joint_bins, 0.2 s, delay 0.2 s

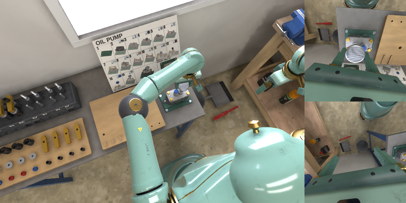R joints 59 93 -39 135 141 -120 84, 310 -381 235, 0 0 -100, 0 100 0, 110. L joints 103 -3 -102 72 129 -96 92, 486 -66 158, -1 0 -100, 19 98 0, 54. Torso joints 326. Base. Camera 189 211 953, 33 -13 -94, -38 -93 0

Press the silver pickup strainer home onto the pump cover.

128 128 128 128 128 128 128 255 128 128 128 128 128 128 128 101 128 128 128 128
